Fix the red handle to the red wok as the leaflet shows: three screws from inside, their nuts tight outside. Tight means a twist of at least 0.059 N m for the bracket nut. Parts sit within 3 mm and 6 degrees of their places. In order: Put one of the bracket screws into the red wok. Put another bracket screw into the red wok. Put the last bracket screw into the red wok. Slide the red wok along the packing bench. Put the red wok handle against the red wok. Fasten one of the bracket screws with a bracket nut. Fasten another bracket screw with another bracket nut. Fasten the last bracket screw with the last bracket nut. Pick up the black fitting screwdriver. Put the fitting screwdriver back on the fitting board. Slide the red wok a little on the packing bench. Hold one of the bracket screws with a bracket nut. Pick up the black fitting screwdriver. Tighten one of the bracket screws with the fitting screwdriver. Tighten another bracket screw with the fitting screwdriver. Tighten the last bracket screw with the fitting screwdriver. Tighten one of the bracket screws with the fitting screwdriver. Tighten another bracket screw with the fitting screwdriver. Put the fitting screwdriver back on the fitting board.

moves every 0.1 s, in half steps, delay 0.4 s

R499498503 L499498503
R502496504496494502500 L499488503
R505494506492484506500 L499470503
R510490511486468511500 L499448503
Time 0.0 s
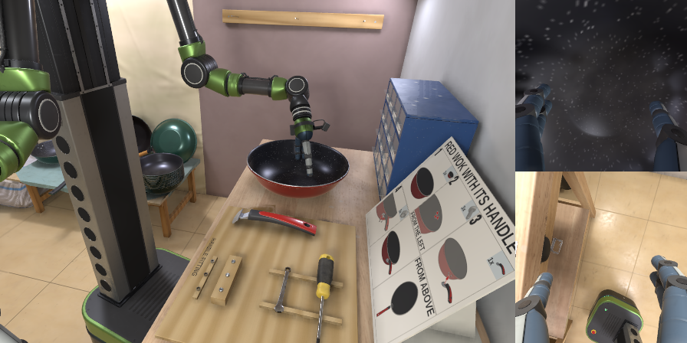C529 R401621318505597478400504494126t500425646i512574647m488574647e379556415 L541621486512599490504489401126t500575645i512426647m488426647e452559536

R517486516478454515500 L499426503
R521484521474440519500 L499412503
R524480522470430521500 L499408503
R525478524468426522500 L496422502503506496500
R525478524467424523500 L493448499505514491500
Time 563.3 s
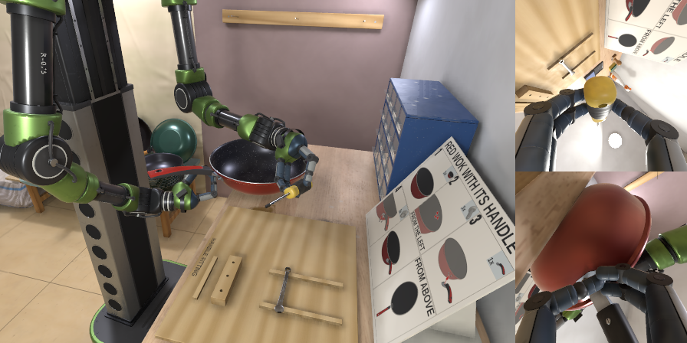C529 R469621468577459549436447556000t500495629i512503629m488506630e388572398 L524591408510536407561424477025t500520643i512477646m488478646e446577525

L494498654556512486500
L499504654560504491500
L497508655564496498500t500475489i500524491m500526489
L494512654566490504500
L486516651567486510500
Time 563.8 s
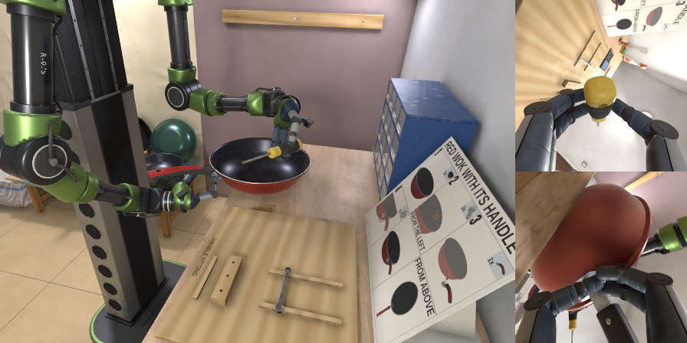C529 R469621468577459549436447556000t500495629i512503629m488506630e388572398 L519581436496546411534417456025t500520643i512477646m488478646e437577531

L479520646567484514500
L469522635563484521500
L462524620558484523500
L463522598549488523500
L467520574538490519500
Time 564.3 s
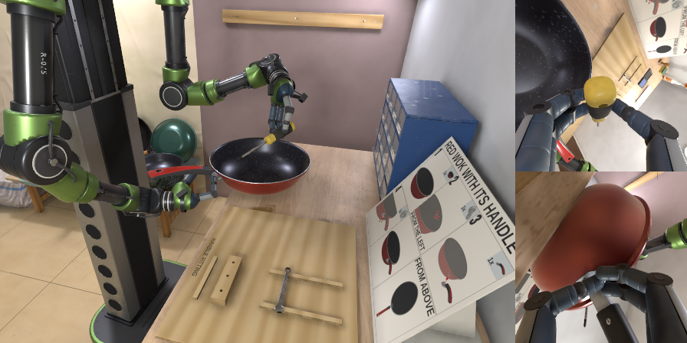C529 R469621468577459549436447556000t500495629i512503629m488506630e388572398 L518584467499578438533442426025t500520643i512478646m488478646e432577531

L474528543528494516500
L483538519519494513500
L488548503517494512500
L492550497516494510500
L493552495515494508500
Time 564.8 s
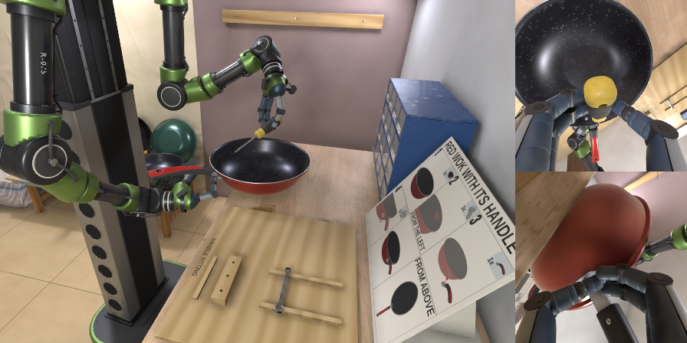C529 R469621468577459549436447556000t500495629i512503629m488506630e388572398 L511589491491595470546478414025t500520643i512478646m488478646e430577531

L493550495512494507500
L496536497
hold
L498506501
hold
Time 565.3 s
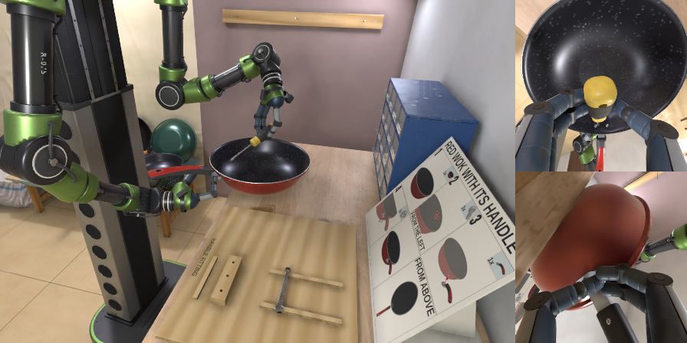C529 R469621468577459549436447556000t500495629i512503629m488506630e388572398 L509597493484597481551492414025t500520643i512478646m488478646e429576532

hold
hold
hold
hold
L497498499
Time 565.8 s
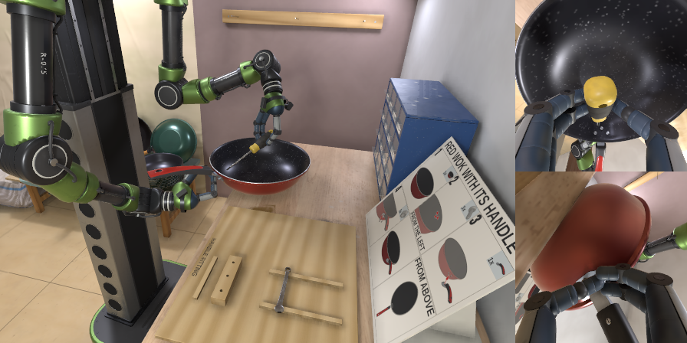C529 R469621468577459549436447556000t500495629i512503629m488506630e388572398 L508603493482597485553497415025t500520643i512478646m488478646e428576532

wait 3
L496502497509496509500
L493506495518492518500
L492506493525488524500t500475490i500524490
L491508491527488525500
L491508491528486526500
L491508491528486526500
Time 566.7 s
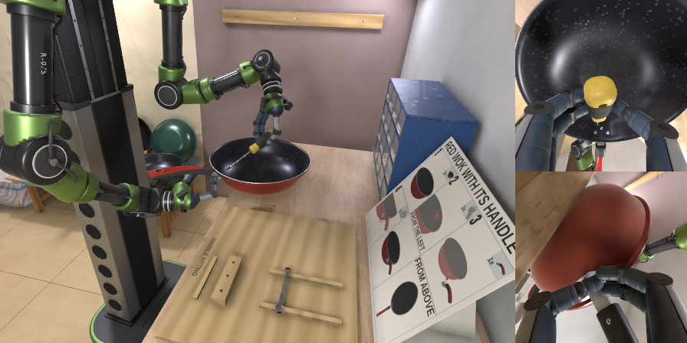C529 R469621468577459549436447556000t500495629i512503629m488506630e388572398 L508603492482597485553497415025t500520643i512478646m488478646e429576532

L491506491528486526500
L491506491527488525500
L493504495519492517500
hold
hold
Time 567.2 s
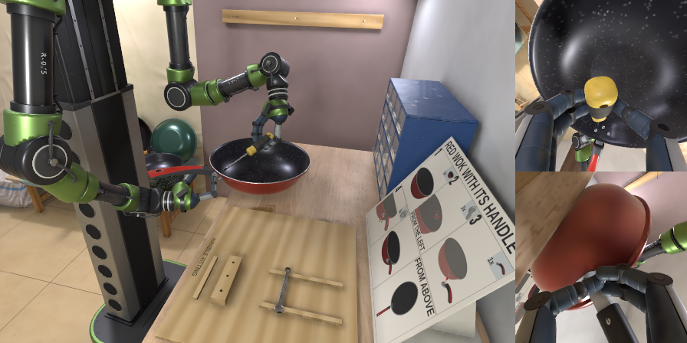C529 R469621468577459549436447556000t500495629i512503629m488506630e388572398 L506605491467594500558520421025t500521644i512478645m488478646e438577531

hold
hold
hold
Rt500505497m500495497
Rt500502499i500499500m500498499
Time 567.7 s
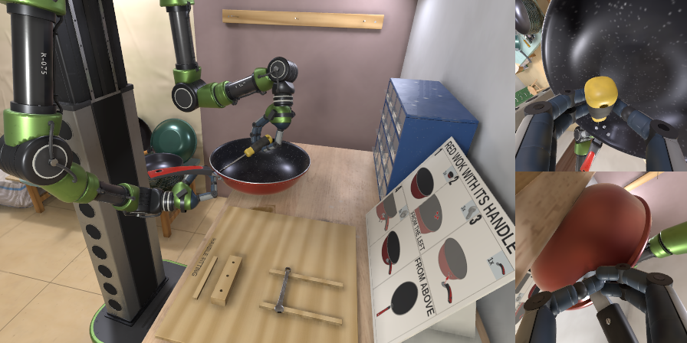C529 R469621468577459549436447556000t500495629i512503629m488506630e388572398 L505606490455588511559539430025t500521644i512478645m488479646e444577528

Rt500499500i500501500m500501500
Rt500498500i500502500m500502500
Rt500496500i500504500m500504500
Rt500495500i500505500m500505501
Rt500494500i500506501m500507501
Rm500507501
Ri500503501m500507502
Rm500505502
Rt500499501
R499500503i500501500
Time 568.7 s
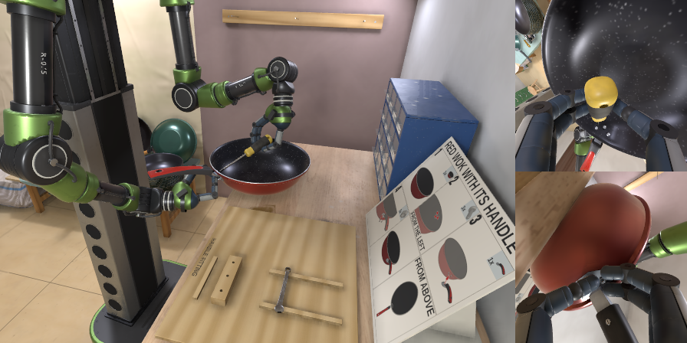C529 R469621468577459549436447555003t500489629i512509630m488510629e388572398 L505606490455588511559539430025t500521644i512478645m488479646e444577528

R498500505
R496500506
R496500506
hold
R498498505m500501501
hold
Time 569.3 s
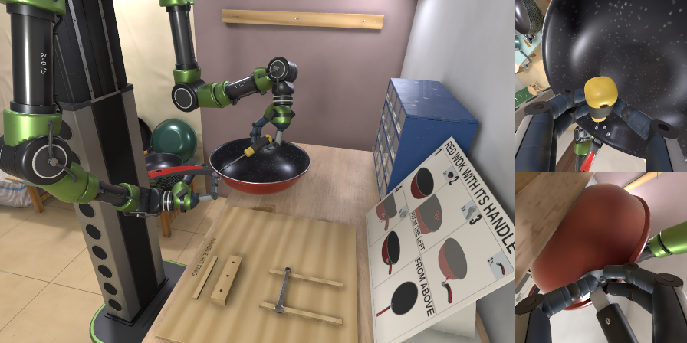C529 R469621468577459549436446555008t500487629i512511630m488514630e388572398 L505606490455588511559539430025t500521644i512478645m488479646e444577528

R499498503m500500501
hold
hold
R499500503
R499502503m500500502
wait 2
Rm500500501
hold
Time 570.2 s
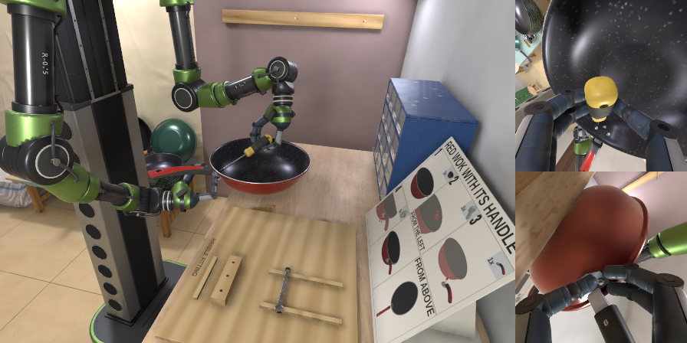C529 R469622469577459549436447555008t500487630i512511630m488514631e389572398 L505606490455588511559539429025t500521644i512478645m488479646e444577528

hold
R499498503
Rm500499500
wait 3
Rt500505500i500495500m500494500
hold
Rt500505500
Rm500498499
Rt500501498i500500499m500498498
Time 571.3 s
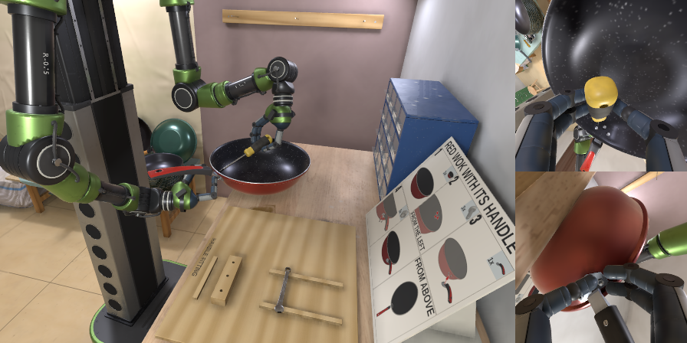C529 R469622469577459549436447555008t500487630i512511630m488512631e389572398 L505606490455588511559539429025t500521644i512478645m488479646e444577528

Rt500503497i500498498m500496497
Rt500504496
Rt500503498
Rt500502499i500499500m500496498
Ri500500501
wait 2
L496494497500502500500
L494488496502504499500t500475490i500524490m500526488
L493490495
L492494497
L492498497
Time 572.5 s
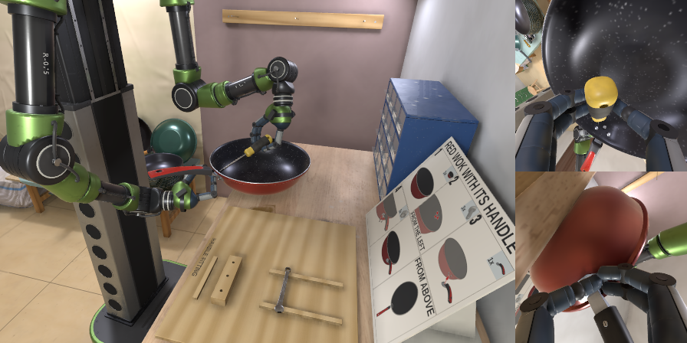C529 R469622469577459549436447555000t500492629i512505630m488508631e389572398 L505606490455588511559539429025t500521644i512478645m488479646e444577528

hold
L495500498
L495500498
hold
L495500498
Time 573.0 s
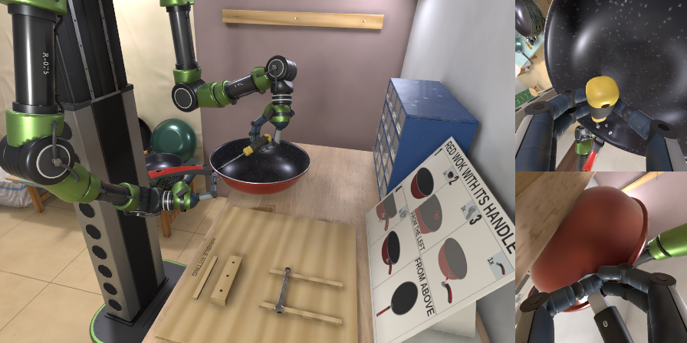C529 R469622469577459549436447555000t500492629i512505630m488508631e389572398 L504605489455589513558539429025t500521644i512479645m488479646e444577528

Rm500495497
hold
Rt500503499i500499499
Rt500504498i500498499m500494497
Rt500505498
Rt500505497i500498499m500493496
Rt500506497i500498499m500492496 L496500502496502497500
Rm500492495 L496500502491504495500
Ri500498499 L495498503484506490500
R499498503m500491495 L495498503475510485500
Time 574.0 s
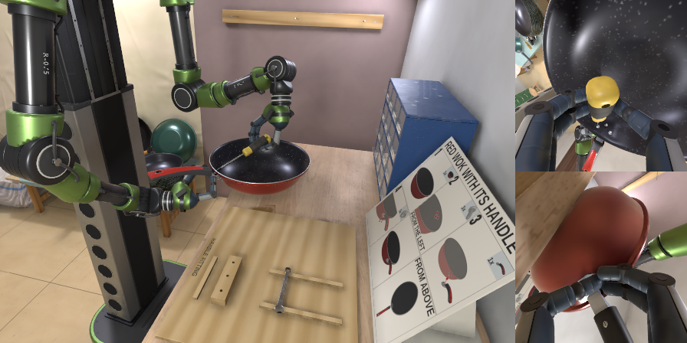C529 R469622469577459549436447556000t500492629i512504629m488508631e389572398 L503605488455589513558539429025t500521644i512479645m488479646e444577528

L495498503469512482500
L495498503469512482500
L495498503475510485500
hold
hold
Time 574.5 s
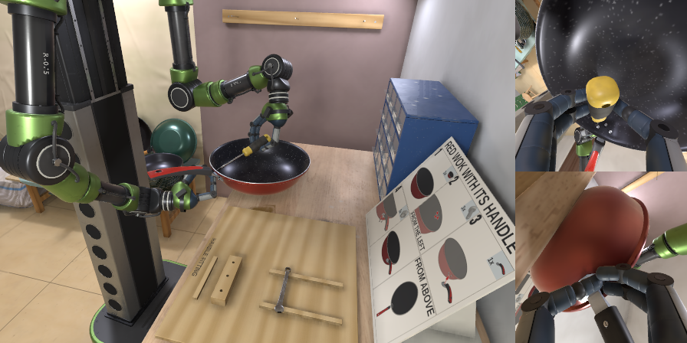C529 R469622469577459549436446555000t500493629i512503628m488509631e389572398 L503605489460591508557532424025t500521644i512479645m488479646e441577530

L497500499
hold
hold
L496500502494502496500
L496500502488506493500
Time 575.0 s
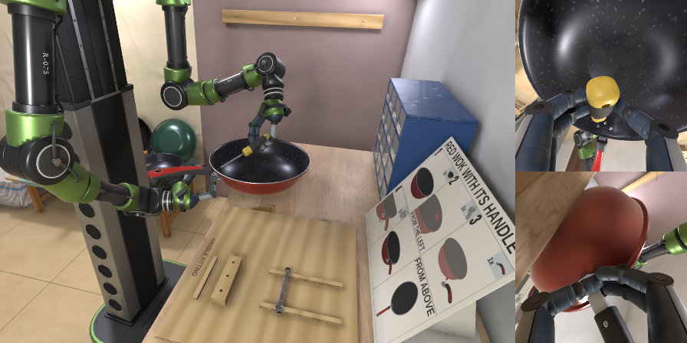C529 R468622469577459549436447555000t500493629i512503628m488509631e389572398 L503605489468595496554515417025t500522644i512479645m488479646e434577532

L495500503478510486500
L495498503472512483500
L495498503469512482500
L495500503472512483500
L496500502481508487500
hold
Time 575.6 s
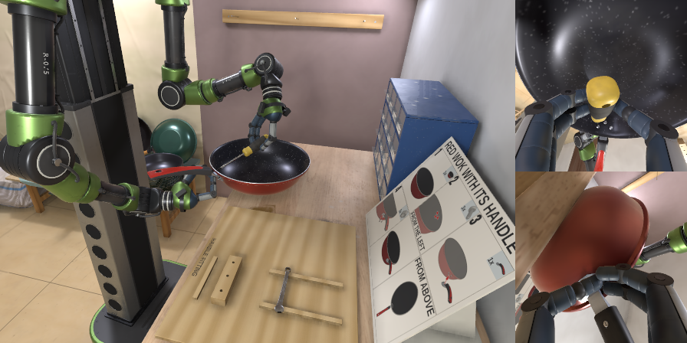C529 R469622469577459549436446555000t500493629i512503628m488509631e389572398 L503605489472596490552506415025t500522644i512479645m488479646e431577532

hold
hold
hold
L496500502494502496500
L496500502488506493500
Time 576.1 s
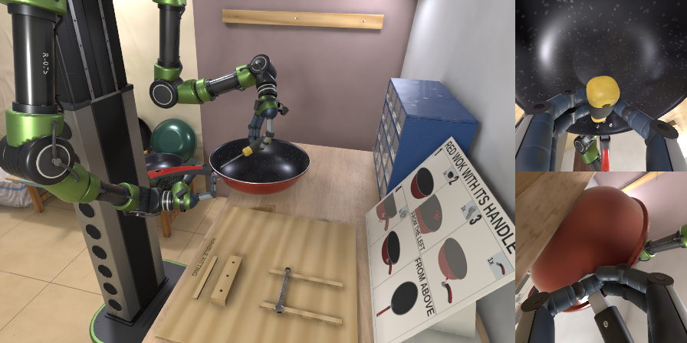C529 R468622469577459549436447555000t500493629i512503628m488509631e389572398 L503604489480595477546489412025t500522644i512479645m488479646e424576533

L495500503479510488500
L495500503472512484500
L495500503469512482500
L496500502472512483500
L496500502479508488500
hold
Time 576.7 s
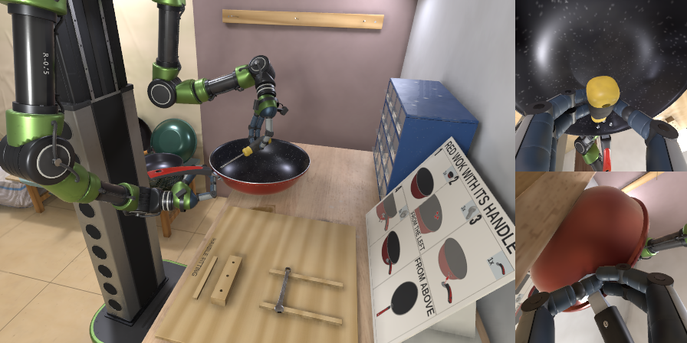C529 R469622469577459549436446555000t500493629i512503628m488509631e389572398 L503604489482595474544484412025t500522644i512479645m488479646e422575532

hold
hold
L497500499500500500500
Lt500473489i500522491m500524490
L497502499497502499500
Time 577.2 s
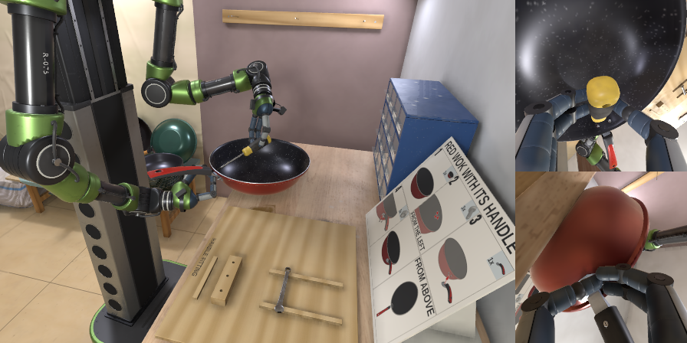C529 R468622469577459549436447555000t500493629i512503628m488509631e389572398 L503604489490590458534463414025t500522644i512479645m488479646e417574530

L496502502491504495500
L496502502484508490500
L495502503475510485500
L496502502472512483500
L496502502470512483500
L496500502475510485500
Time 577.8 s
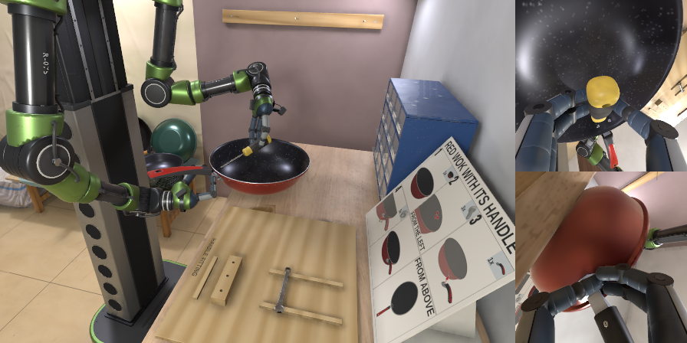C529 R468622469577459549436447555000t500493629i512503628m488509631e389572398 L503604489491589455533460414025t500521644i512479645m488479646e417574530

L496500502
hold
hold
hold
hold
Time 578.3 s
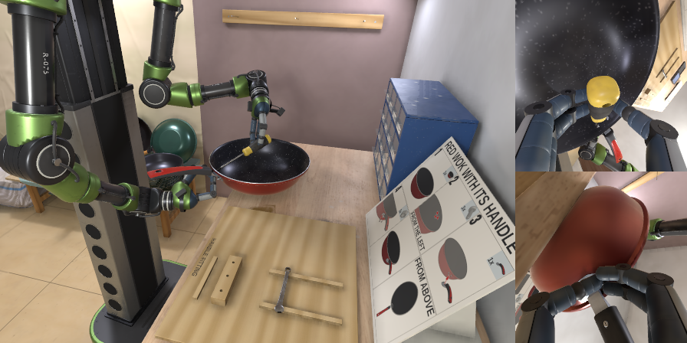C529 R468622469577459549436447555000t500493629i512503628m488509631e389572398 L503604489496580440521442421025t500522645i512479645m488479646e416574527

L497500499494504496500
L498500501488506493500
L496502502479510488500
L497502504472512484500
L496504502471512481500
Rm500490494 L496502502472512483500
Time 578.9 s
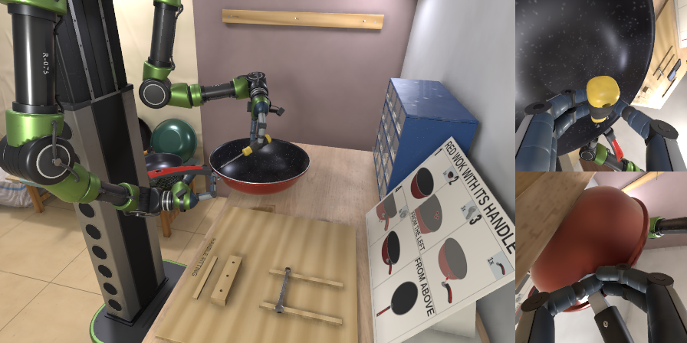C529 R468622469577459549436447555000t500493629i512503628m488509631e389572398 L503604489497579439519440422025t500522645i512479645m488479646e416574526

hold
hold
L498500501496502497500
hold
hold
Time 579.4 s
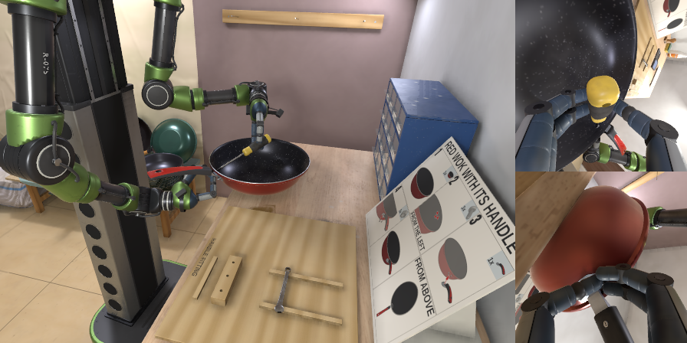C529 R468622469577459549436447555000t500493629i512503628m488509631e389572398 L503604489500566425505425434025t500522645i512479645m488479646e417574524

hold
L497502499494504496500
L498502501488506493500
L496504502476510487500
L496502502469514482500
L496502502465514479500
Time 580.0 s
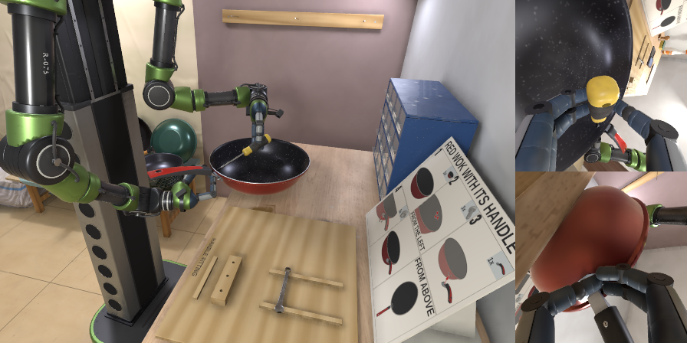C529 R468622469577459549436447555000t500493629i512503628m488509631e389572398 L503604489500564423503423436025t500522645i512479645m488479646e418574524

L498502501468514480500
L498502501478510486500
hold
hold
hold
